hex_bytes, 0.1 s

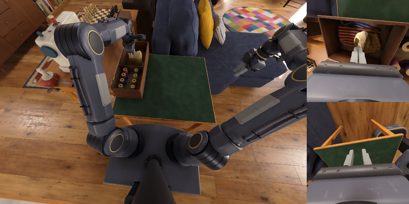R 492 472 422, -20 98 4, -17 0 -98, 26. L -141 507 636, 3 94 33, -8 33 -94, 2. Base. Head 6 64. Camera 655, 0 90 43, 100 0 0

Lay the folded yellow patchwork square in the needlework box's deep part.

800800800800800800C417F57BC88F800800800F8D800800800800800
